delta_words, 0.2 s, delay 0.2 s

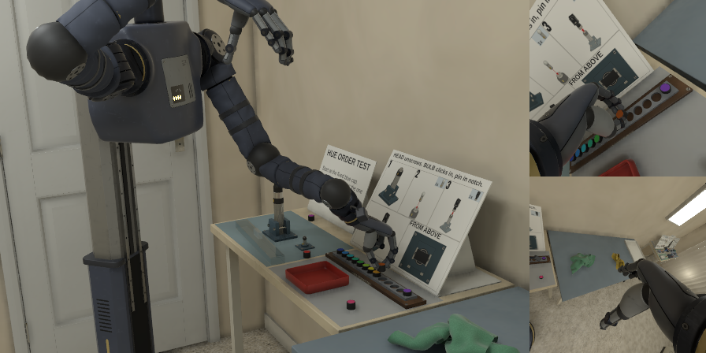R -18 101 1238, 0 100 0, 92 0 -39, 96, tips 15 -12 123, 21 106 124, 4 106 125, -13 107 122, -28 104 102. L 259 646 1577, 3 100 2, -95 4 -32, 12, tips 16 -35 123, 23 -62 125, 7 -62 125, -10 -42 56, -22 -42 51. Base. Camera 705, -1 25 97, 100 4 0

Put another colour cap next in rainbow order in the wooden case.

R away 1 L right 2 down 16 near 3 cw 1 close 12t503475489i498513495m499514494r500500500l500500500 B500500500
